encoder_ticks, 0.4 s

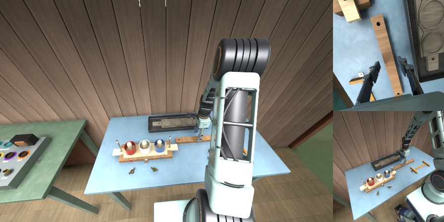R joints 12 36 -4 111 3 33 -109, 470 -121 65, 0 -1 -100, 100 1 0, 60. Torso joints 375. Base. Camera 3 128 718, 74 -6 -67, -8 -100 0
2185,2458,2005,3315,2087,2420,812,60,375,0,0,2048

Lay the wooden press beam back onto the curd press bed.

2192,2509,2013,3311,2088,2372,812,60,375,0,0,2048
